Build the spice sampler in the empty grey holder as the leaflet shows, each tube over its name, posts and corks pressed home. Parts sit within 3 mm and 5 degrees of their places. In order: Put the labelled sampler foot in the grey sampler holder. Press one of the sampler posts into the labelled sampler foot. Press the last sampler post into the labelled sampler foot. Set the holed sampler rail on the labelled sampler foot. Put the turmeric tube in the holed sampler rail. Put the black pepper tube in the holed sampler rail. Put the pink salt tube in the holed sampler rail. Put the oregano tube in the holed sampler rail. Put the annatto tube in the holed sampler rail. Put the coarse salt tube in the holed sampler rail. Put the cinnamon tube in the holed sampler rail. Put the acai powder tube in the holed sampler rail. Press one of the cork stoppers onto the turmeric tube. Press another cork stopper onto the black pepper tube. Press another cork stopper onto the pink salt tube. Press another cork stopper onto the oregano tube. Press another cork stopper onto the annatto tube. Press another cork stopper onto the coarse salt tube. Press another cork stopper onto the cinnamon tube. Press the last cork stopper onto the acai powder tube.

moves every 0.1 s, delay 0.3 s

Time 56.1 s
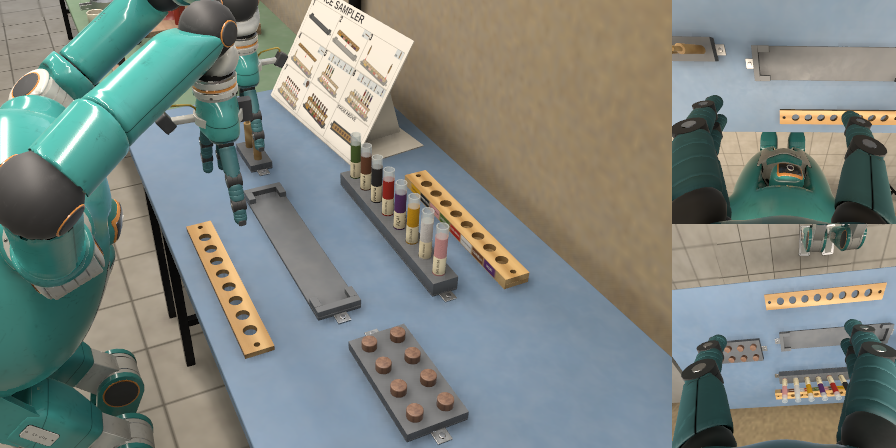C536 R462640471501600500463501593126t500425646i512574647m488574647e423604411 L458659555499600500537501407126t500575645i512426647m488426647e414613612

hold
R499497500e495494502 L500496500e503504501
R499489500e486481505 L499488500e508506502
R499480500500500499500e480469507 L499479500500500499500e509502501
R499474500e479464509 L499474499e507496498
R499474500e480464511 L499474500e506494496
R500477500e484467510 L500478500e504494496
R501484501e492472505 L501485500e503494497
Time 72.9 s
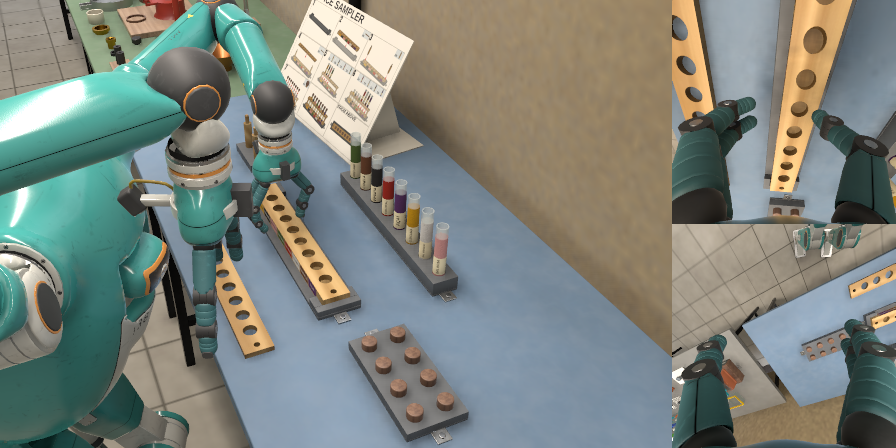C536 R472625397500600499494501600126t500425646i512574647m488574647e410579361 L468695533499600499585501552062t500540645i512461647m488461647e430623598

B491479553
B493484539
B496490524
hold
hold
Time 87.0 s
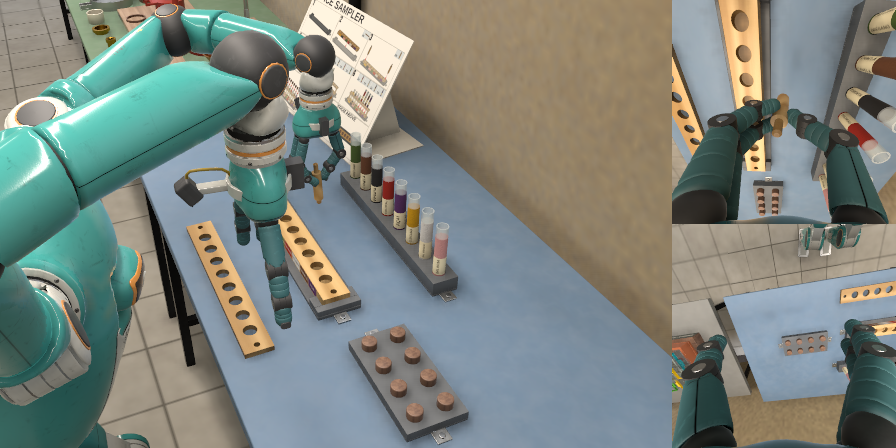C536 R483625405501600499469501595126t500425646i512574647m488574647e429579355 L491681540499600499591501541006t500511644i512488646m488487646e429623575

L505499446
L505500447
L505502448e525497465
L504504451
L503507461
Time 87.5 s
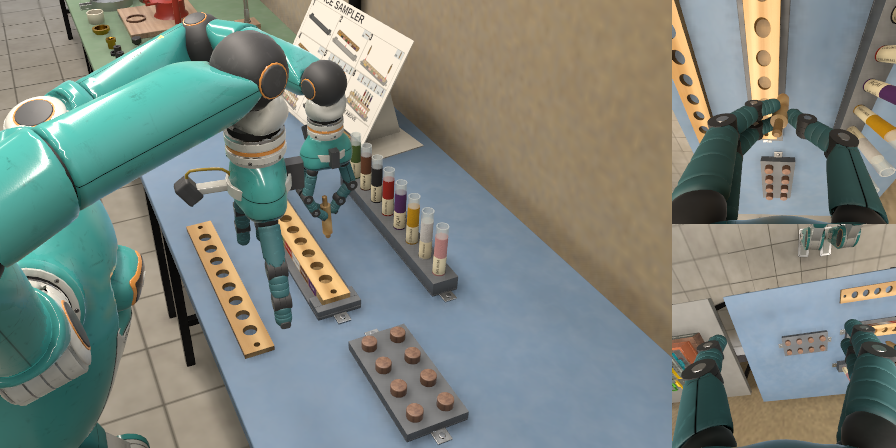C536 R483625405501600499469501595126t500425646i512574647m488574647e429579355 L496680511500600499591501541006t500511644i512488646m488487646e444622560

L502509473
L502507485
L501505494
L500503499
hold
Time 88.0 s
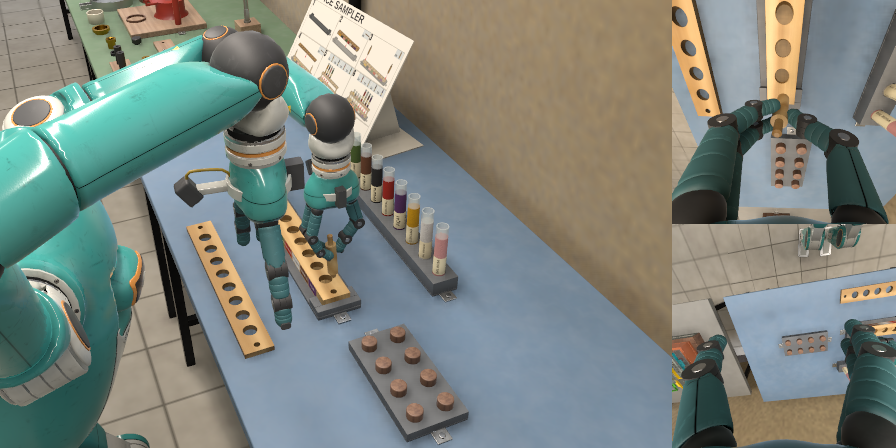C536 R483625405501600499469501595126t500425646i512574647m488574647e429579355 L498683490500600499591501541006t500511644i512488646m488487646e452623547

hold
hold
hold
L501504502499500503500t500479489i500518492m500520490
L502508503497501505500
L502509502497501504500
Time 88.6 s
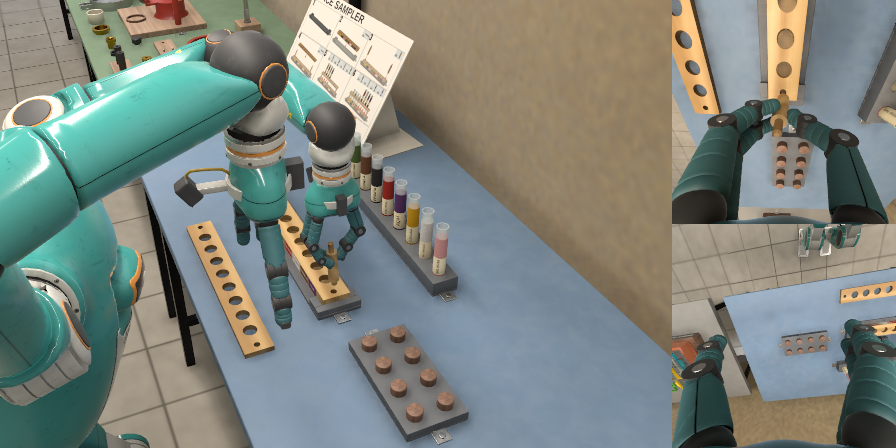C536 R483625405501600499469501595126t500425646i512574647m488574647e429579355 L499684489500600499591500541006t500511644i512488646m488487646e452623547

L501509501
L500509500500500501500
L500509500
L500509500
L500510500
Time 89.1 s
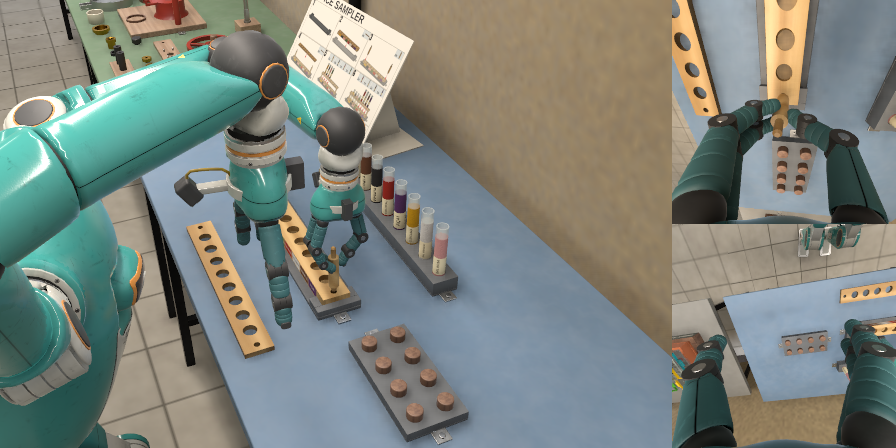C536 R483625405501600499469501595126t500425646i512574647m488574647e429579355 L499688490494600496591507540006t500511644i512488646m488488646e453627548

L500510500
L500513500
L500513500
L500512501t500478488m500518492
hold
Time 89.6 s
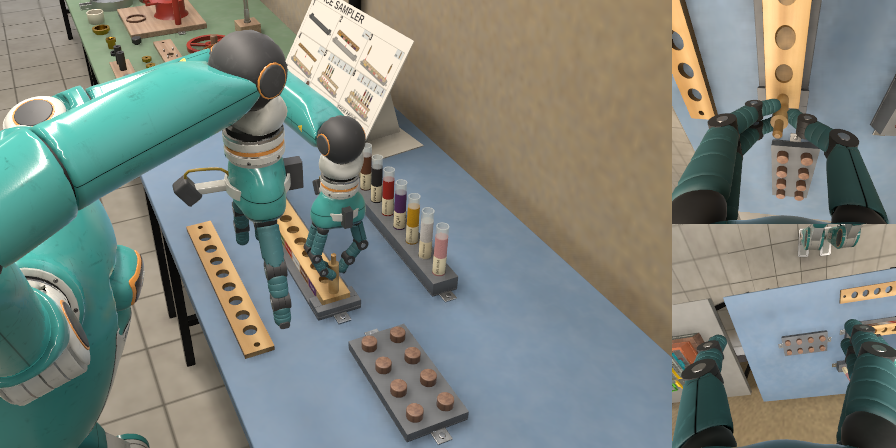C536 R483625405501600499469501595126t500425646i512574647m488574647e429579355 L499691490495600496591507540005t500510644i512488645m488488646e453629547

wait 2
L500506501t500489495i500509497m500510497
L500501501t500501500i500501500m500501500
L500500500t500502500i500499500m500499500
Lt500502500i500497500m500498500
Lt500503500i500496500m500497500
L500499500t500509500i500491500m500492500
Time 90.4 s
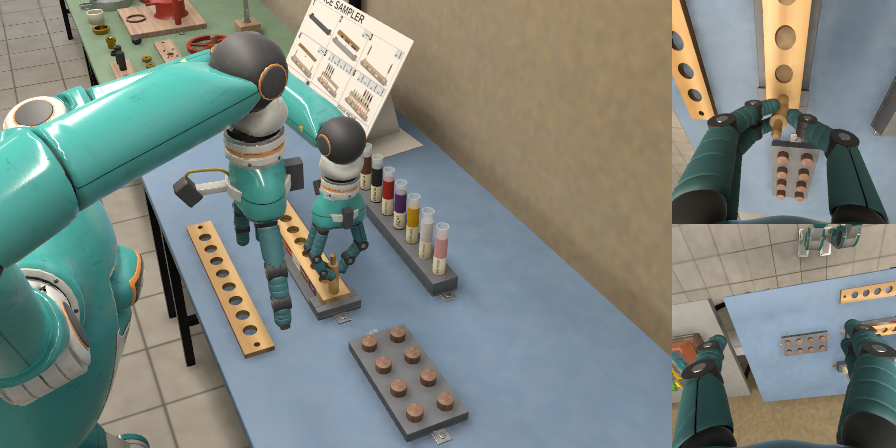C536 R483625405501600499469501595126t500425646i512574647m488574647e429580355 L499691490494600496591507540007t500511644i512487646m488486646e453629547

L500488501t500512501i500489500m500490500
L500476501i500492500
L500473500t500505501i500496500m500497500
L498477500t500505501i500496501m500496501
L490487503t500513500i500488500m500489500
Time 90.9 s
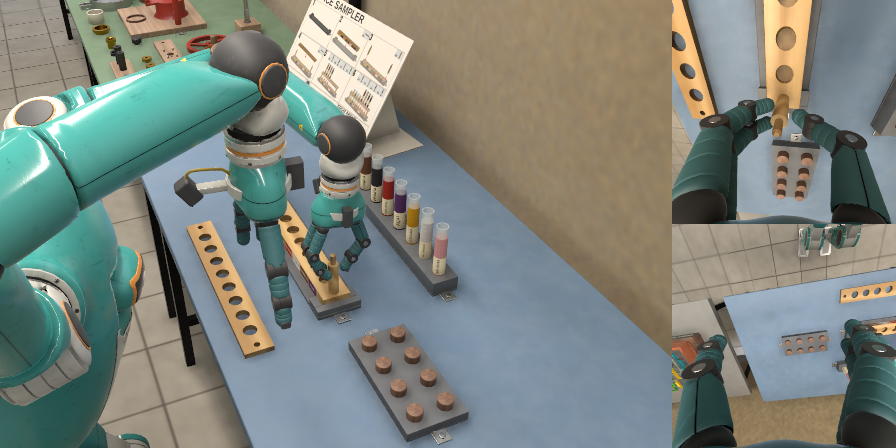C536 R483625405501600499469501595126t500425646i512574647m488574647e429579355 L499687490494600496591507540027t500522645i512478646m488478646e453626547

L479498506t500517500i500484500m500484500
L467508510
L458515512501500499500i500492500
L456517513e481499528
L458516512
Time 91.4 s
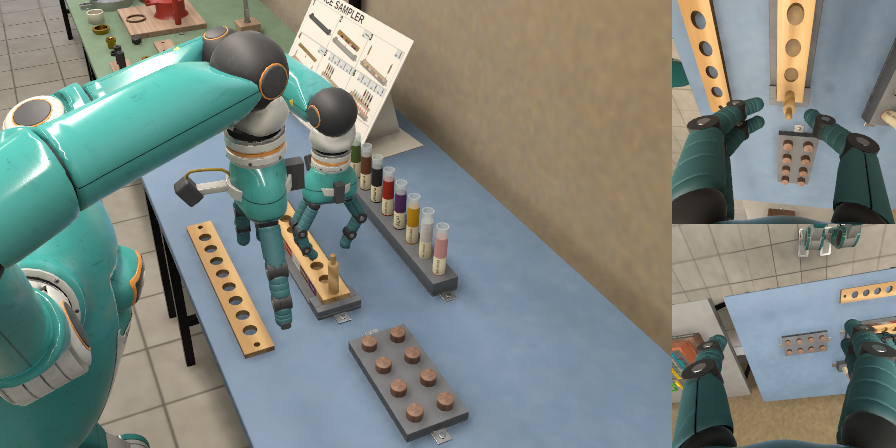C536 R483625405501600499469501595126t500425646i512574647m488574647e429579355 L493680491494600496591507540055t500537645i512464646m488465647e449623553

L460516511
L460518511
L457518513501500500500
L456519513
L464518510
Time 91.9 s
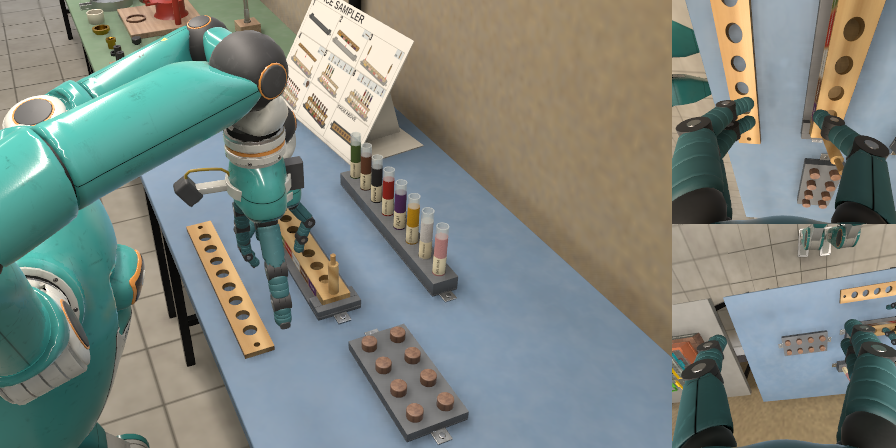C536 R483625405501600499469501595126t500425646i512574647m488574647e429579355 L469689497496600497592505540065t500542645i512459646m488460646e439624567

L474516507
L486511504500500500500
L494506501
L499503500
L500501500
